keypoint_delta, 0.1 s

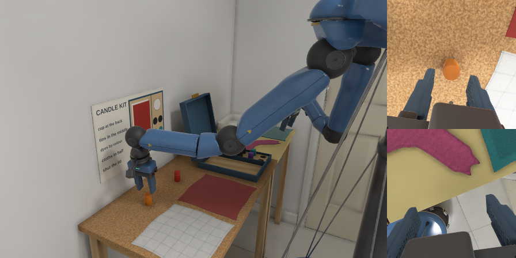R 535 492 1470, -19 97 17, 67 0 75, 94. L -177 547 897, 8 98 16, 91 0 -41, 47. Base. Camera 626, 0 33 94, 100 0 0

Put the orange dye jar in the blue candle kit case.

L501518501499499501499499501
